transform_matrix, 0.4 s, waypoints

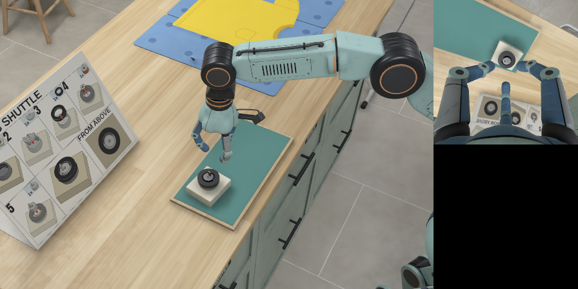R 434 480 172, 0 1 -100, -26 96 1, 44, tips 0 -30 146, 26 15 146, -26 15 147. Base. Camera -265 991 1126, 55 -40 -74, -59 -81 0
matrix: -0.965 -0.262 0.000 0.434 -0.262 0.965 0.006 0.480 -0.002 0.006 -1.000 0.172; gripper: 0.044; thumb: 0.000 -0.030 0.146; index: 0.026 0.015 0.146; middle: -0.026 0.015 0.147
base: 0.000 0.000 0.000

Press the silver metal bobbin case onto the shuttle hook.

matrix: -0.965 -0.262 -0.003 0.428 -0.262 0.965 0.004 0.475 0.002 0.004 -1.000 0.193; gripper: 0.045
